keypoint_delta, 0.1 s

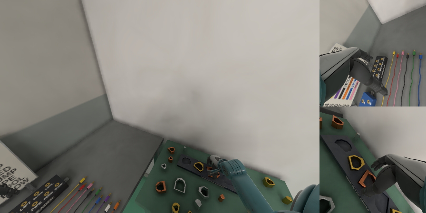R 308 640 360, 1 100 0, 15 0 99, 74, tips 15 2 125, 24 91 126, 7 92 126. L -471 433 113, 0 100 0, 42 0 -91, 96, tips 15 12 123, 21 -106 124, 4 -106 125. Base. Head -25 30. Camera 690, 0 50 87, 100 0 0

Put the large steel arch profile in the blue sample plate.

R470491492521499492479501503t500500500i500500500m500500500 L500500500 B500500500 E501501
